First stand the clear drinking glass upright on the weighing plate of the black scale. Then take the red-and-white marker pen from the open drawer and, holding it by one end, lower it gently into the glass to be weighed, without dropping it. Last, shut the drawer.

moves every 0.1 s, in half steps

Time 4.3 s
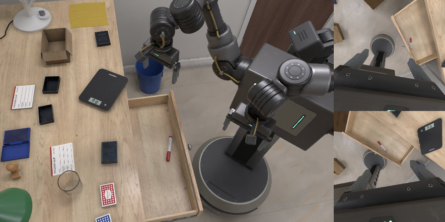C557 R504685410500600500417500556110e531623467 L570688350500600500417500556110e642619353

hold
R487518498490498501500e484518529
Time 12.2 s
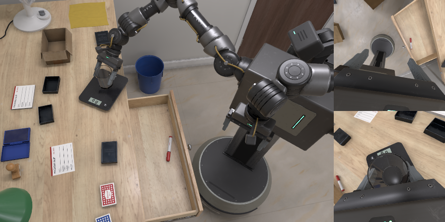C557 R437758458463574444417500556078e518675513 L569688350500600500417500556110e642619352

hold
hold
R502508499
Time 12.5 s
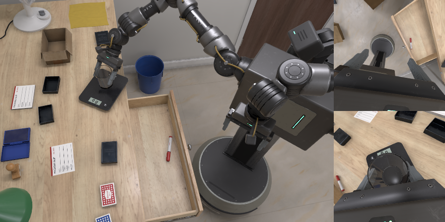C557 R437758458463574444417500556078e518675513 L569688350500600500417500556110e642619352

R501516497
R501520497
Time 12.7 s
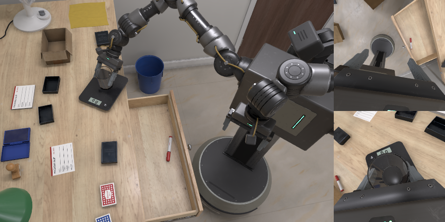C557 R437760458463574444417500556078e518676513 L569688350500600500417500556110e642619352

R500518500
R501512502
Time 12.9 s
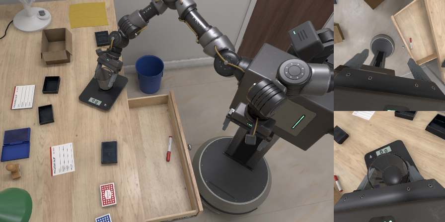C557 R437762458463574444417500556078e517677513 L569688350500600500417500556110e642619352

hold
hold
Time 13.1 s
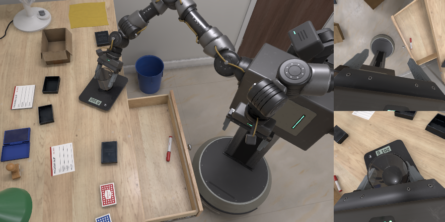C557 R437762458463574444417500556078e517678513 L569688350500600500417500556110e642619352

hold
hold
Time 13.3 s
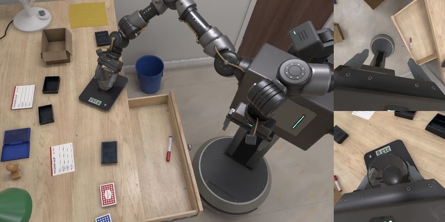C557 R437762458462574444417500556078e517678513 L569688350500600500417500556110e642619352

R502500499502500499533
hold
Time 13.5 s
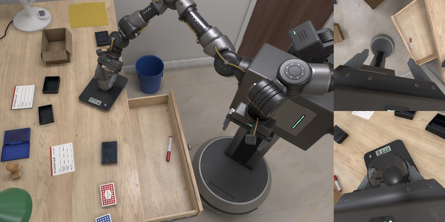C557 R437762458462574444417500556078e517678513 L569688350500600500417500556110e642619352

hold
hold
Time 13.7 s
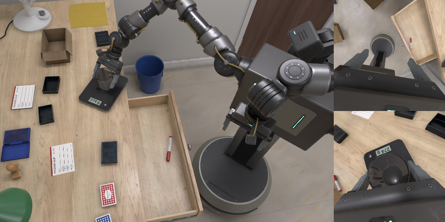C557 R437762458463574445417500556105e517677513 L569688350500600500417500556110e642619352

hold
hold
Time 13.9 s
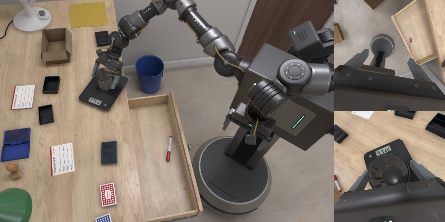C557 R437762458463575445417500556110e517677513 L569688350500600500417500556110e642619352

R504488505
R512464517
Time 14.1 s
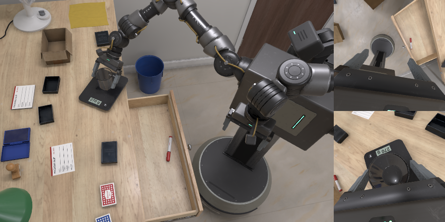C557 R437761459463575445417500556110e517677513 L569688350500600500417500556110e642619352

R521440531
R529424541
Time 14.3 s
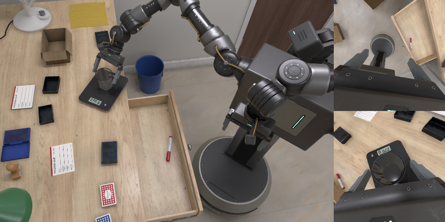C557 R439755462463575445417500556110e521674514 L569688350500600500417500556110e642619353

R531420542
R528422539
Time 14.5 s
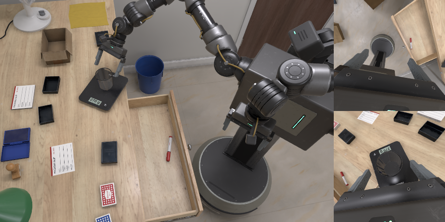C557 R443747467462574445417499556110e526669516 L570688350500600500417500556110e642619353

R522444528
R511470513
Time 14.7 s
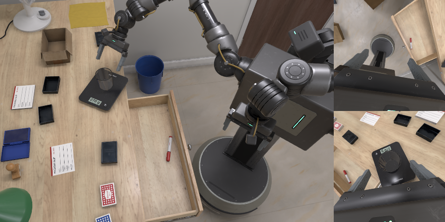C557 R444742469462575445417499556110e531665517 L570688350500600500417500556110e642619352

hold
R498500501
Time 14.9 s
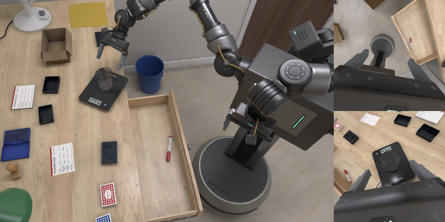C557 R445741469463575445417500556110e531664517 L570688350500600500417500556110e642619352

hold
R504502501498500501460
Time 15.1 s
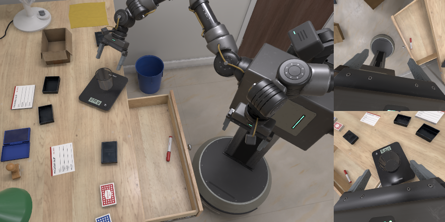C557 R444741469463575445417500556110e531664517 L569688350500600500417500556110e642619352

R530514496499498503460
R561528492502498506460
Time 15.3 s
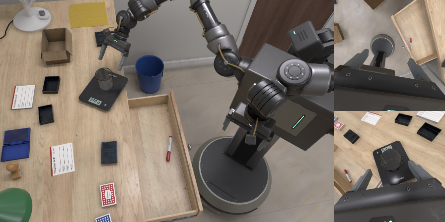C557 R446742469463574444417500555102e533665518 L569688350500600500417500556110e642619352

R584542486503496508460
R596552484504496507460
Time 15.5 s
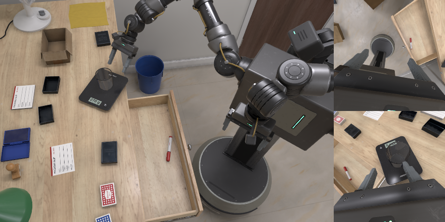C557 R456748468461574445416496554066e537665520 L569688350500600500417500556110e642619352

R597562480506494506473
R594570479508494506500
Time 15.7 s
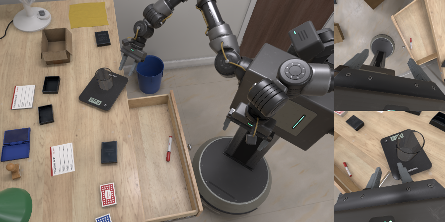C557 R466754466460574446415493553046e542666523 L570688350500600500417500556110e642619353

R584578474510492503500
R576586470511492502500
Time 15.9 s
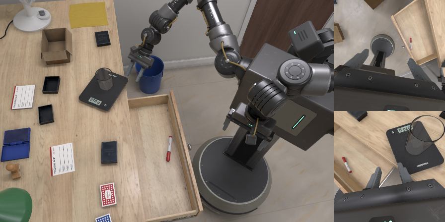C557 R474762463460575447414490550046e544668524 L570688350500600500417500556110e642619352

R563592462513492500500
R550596455516492499500
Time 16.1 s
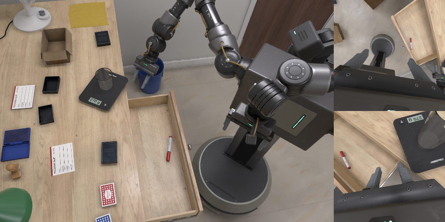C557 R480771459461577450413488548046e541672525 L570688350500600500417500556110e642619352

R534600446518492498500
R521598438520492497500
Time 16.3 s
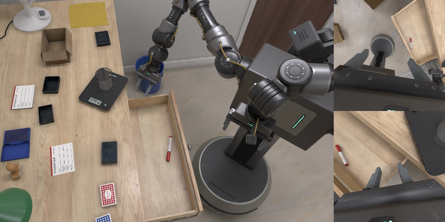C557 R483781454463581454412485544046e534677523 L570688350500600500417500556110e642619352

R513594428521492495500
R510584423523490494500
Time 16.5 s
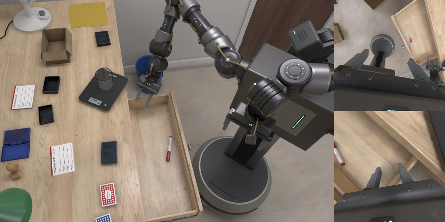C557 R484790447466584459410484541046e523683519 L569688351500600500417500556110e642619352

R511574414525490494500
R513564407527490491500
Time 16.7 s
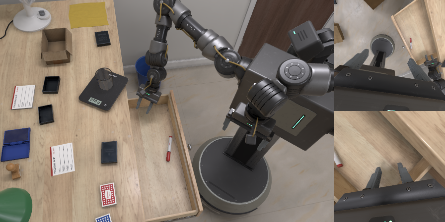C557 R485797439469588465408482536046e511690512 L569688350500600500417500556110e642619352

R521552400528490488500
R528542395530488488500
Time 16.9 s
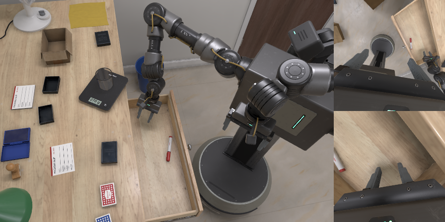C557 R487802429474592472406483531046e501698502 L569688350500600500417500556110e642619353

R537528397532488487500
R546518398533488487500
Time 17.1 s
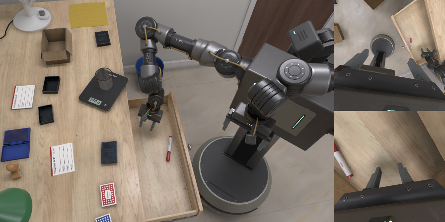C557 R491805419480596480404485525046e492707490 L569688351500600500417500556110e642619353

R553510402535488486500e429584309
R560502403538488483500e441552290
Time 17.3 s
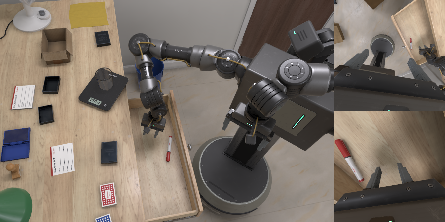C557 R497806409485598490403487519046e485716473 L569688351500600500417500556110e642619353

R566494408540488482500e459514280
R570488415540488482500e479480283
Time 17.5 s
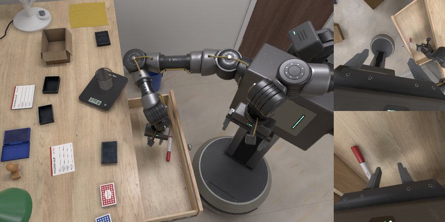C557 R503806400492600502401491513046e480719452 L569688350500600500417500556110e642619353

R572484420537490483500e499458298
R571482423531494485500e516450317
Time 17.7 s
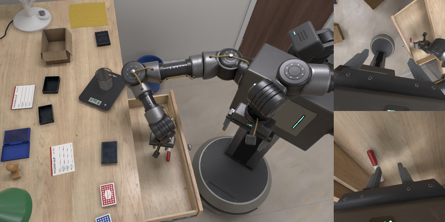C557 R510804392497599514401495509046e480715432 L569688350500600500417500556110e642619353

R564484434523498488500e524448354
R550486449518498490500e527456392
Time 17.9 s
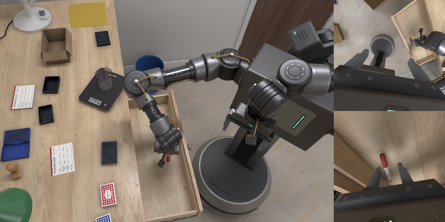C557 R515803387499598520400498508046e482710416 L570688350500600500417500556110e642619353

R530492471e519470437
Re508486474
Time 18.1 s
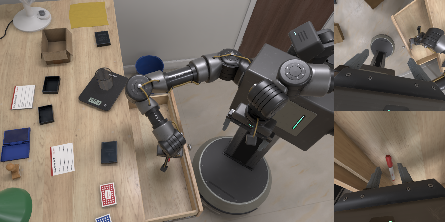C557 R519802383501597524400500508046e484707408 L570688350500600500417500556110e642619353

hold
hold
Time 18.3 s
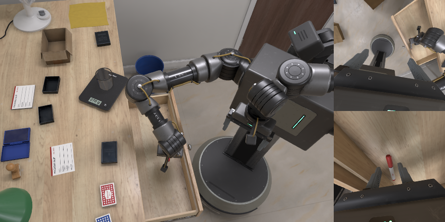C557 R519802383502597524400500508046e485706408 L569688350500600500417500556110e642619352

hold
R501520504e501508497
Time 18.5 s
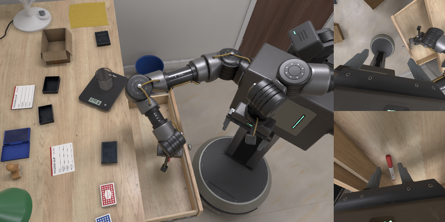C557 R519802383502597524400500508046e485706408 L569688350500600500417500556110e642619352

R501542510e502514495
R502552512e505522490
